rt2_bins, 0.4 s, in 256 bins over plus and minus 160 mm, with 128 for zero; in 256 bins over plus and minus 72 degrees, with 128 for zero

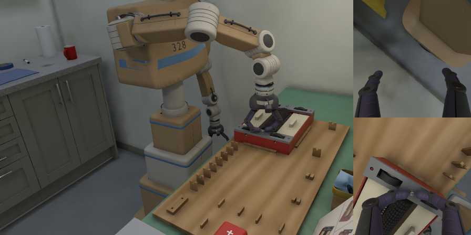R 462 -132 888, 0 0 -100, -90 -44 1, 13, tips 0 -15 130, 0 14 130. L 47 333 463, 8 0 -100, -76 -65 -6, 126, tips 0 75 146, 0 -74 147. Base. Camera 754 -1030 1409, -53 73 -43, 83 55 -9

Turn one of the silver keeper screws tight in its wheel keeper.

0 128 129 128 128 128 209 229 128 128 128 128 128 128 128 128 128 128 128 128 0 128 128 128 128 128 128 128 128 128
